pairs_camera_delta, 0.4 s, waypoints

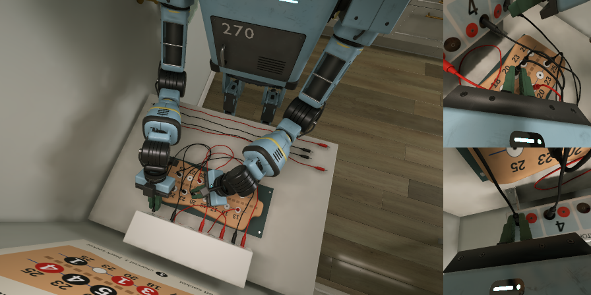R -222 192 711, -18 85 50, 95 28 -14, 11. L -91 162 748, -72 32 61, -12 -93 33, 11. Base. Camera 836, -5 -33 -94

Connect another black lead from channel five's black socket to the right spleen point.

R: position x=+0 y=+1 z=+0 rotation rx=-0.2 ry=-0.5 rz=+0.3 grip=-11 | L: position x=+0 y=+1 z=+4 rotation rx=-0.1 ry=+0.3 rz=-0.5 grip=-10 | base forward=+0 left=+0 turn_left=+0.0
